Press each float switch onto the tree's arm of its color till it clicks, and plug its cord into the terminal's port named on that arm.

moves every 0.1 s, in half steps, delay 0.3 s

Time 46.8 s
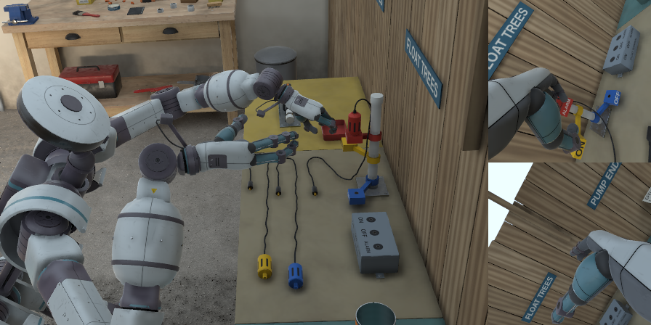C531 R501654541565496576576506435119t521486652i530630654m506630655e421739443 L551744691547587513428529563034t524479638i523405640m509445592e413737752

L493554514475480523500
L495556514475480523500
L493560514475480523500
L493560514475480523500e494510502
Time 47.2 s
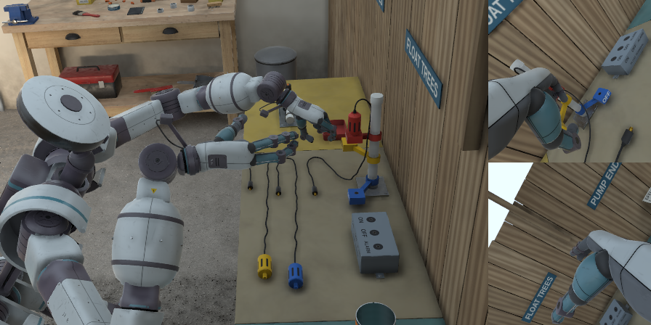C531 R501654541565496576576506435119t521486652i530630654m506630655e421739443 L549754693530595502415526546034t524479638i523405640m509445592e413739752

L493558516475480523500
L493558514475480523500
L493562514475480523500
L493560514475480523500
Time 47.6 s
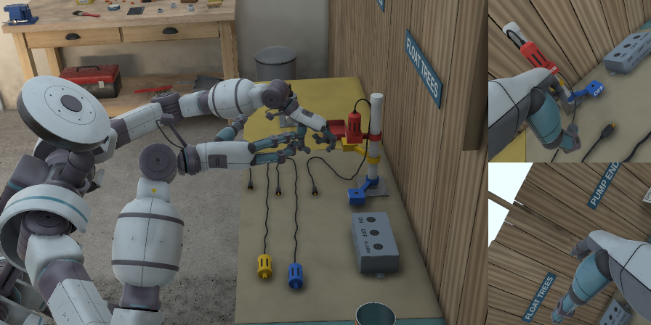C531 R501655541565496576576506435119t521486652i530630654m506630655e421739443 L546767695515598487406518529034t524479638i523405640m509445592e412742752

L491556514477482521500
L493548512479484517500
L494540510485486515500
L496528508488490511500
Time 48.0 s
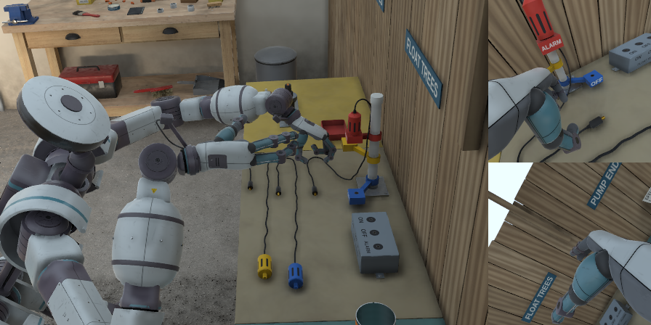C531 R501654541565496576576506435119t521486652i530630654m506630655e421739443 L544779698501595470401505513034t524479638i523405640m509445592e411747752

L498516504494494506500
L498506502498498502500
hold
L500498500
